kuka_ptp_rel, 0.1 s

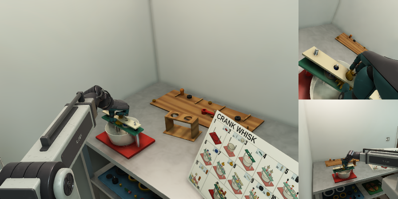R joints -51 88 39 -26 -54 51, 490 465 985, 5 12 -99, 98 19 7, 17, tips 15 20 105, 17 74 105, 8 32 71, -8 29 64, -17 31 56. Torso joints 696. Base. Camera 49 -659 1701, 42 78 -47, 84 -52 -11

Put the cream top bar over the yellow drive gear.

PTP_REL {A1 0.00, A2 0.55, A3 -0.1, A4 0.17, A5 -0.50, A6 -0.30}
GRIP(17.4)
